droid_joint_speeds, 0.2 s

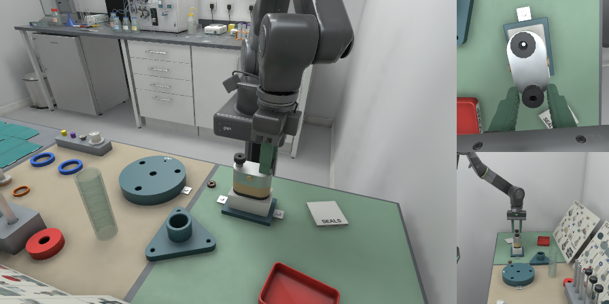R joints -25 35 91 -1 54 119, 513 136 985, 0 -1 -100, -100 7 0, 32. Torso joints 500. Base. Camera 940 200 1279, -80 -27 -54, -34 94 2

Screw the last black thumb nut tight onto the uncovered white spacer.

[-0.01, -0.01, 0.02, -0.01, -0.02, -2.07, 0.71, 0.000, 0.000, 0.000, 0.00]
